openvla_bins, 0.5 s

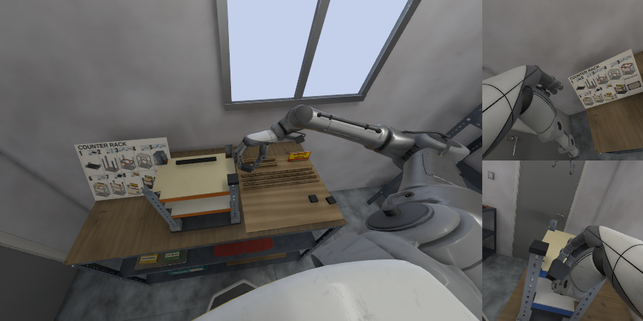R 21 18 585, -32 86 39, -94 -25 -23, 32, tips 15 27 134, 25 76 135, 6 76 135, -11 71 131. L -594 -29 253, 0 68 73, 39 67 -63, 104, tips 9 10 133, 25 -112 135, 7 -113 135, -11 -113 131. Base. Head -23 47. Camera 1599, 0 -68 -73

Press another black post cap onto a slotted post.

38 112 97 166 139 92 43 128 128 128 128 128 128 128 128 128 128 128 128 128 128 128 128 128 128 255 128 128 128 128 128 128 128 128 128 128 128 128 128 128 128 128 128
